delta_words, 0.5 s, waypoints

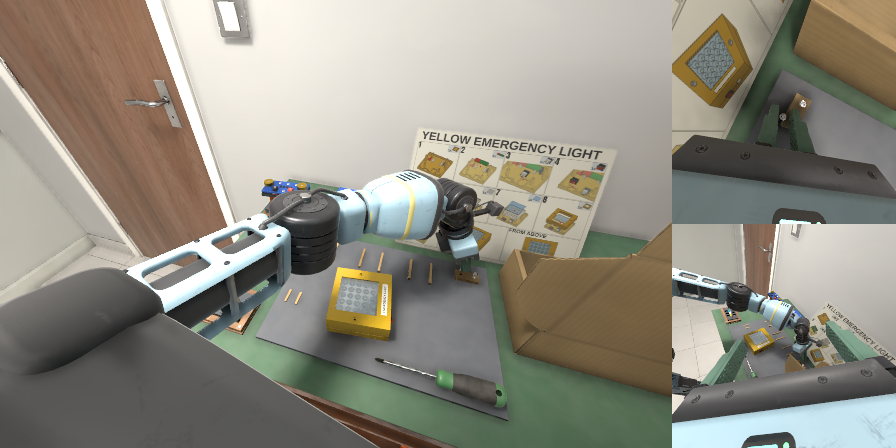R 311 66 115, -56 35 75, 63 -41 66, 110. L 312 489 418, 42 91 -1, -5 1 -100, 16. Base. Camera 1415, 0 66 75, 100 0 0

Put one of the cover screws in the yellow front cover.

R right 0 L down 1 tipaway 0 close 10
